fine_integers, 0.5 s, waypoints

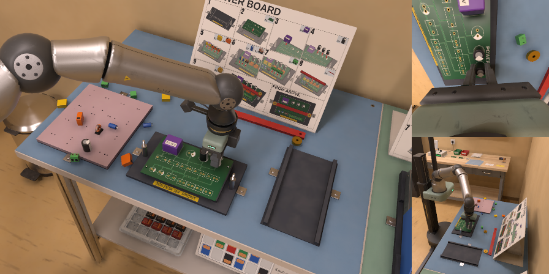R 534 -457 28, -1 -1 -100, 100 3 -1, 21. Base. Camera -4 -616 760, 61 22 -76, 40 -91 6
53446,-45652,2796,21808,22578,-201,2060,0,0,0

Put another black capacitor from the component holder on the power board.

53433,-45659,2544,21791,22559,-71,3560,-1,-1,0
